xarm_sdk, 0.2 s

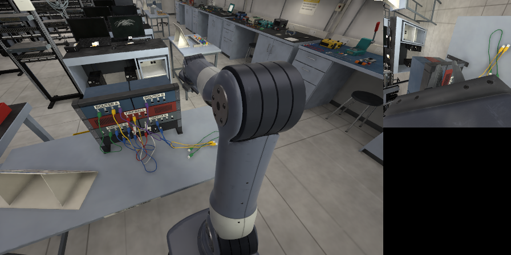R 619 -89 385, 66 -16 -74, -68 -55 -49, 26. Base. Head -20 45. Camera 17 125 753, 66 -24 -71, -34 -94 0
arm.set_servo_cartesian([619.2, -89.1, 384.9, -146.4, -28.0, -68.6])
arm.set_gripper_position(199)
base.move(0.0, 0.0, 0.0)
head.move(-20.1, 45.0)

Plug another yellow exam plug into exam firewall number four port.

arm.set_servo_cartesian([612.2, -104.2, 351.4, -151.1, -29.9, -74.3])
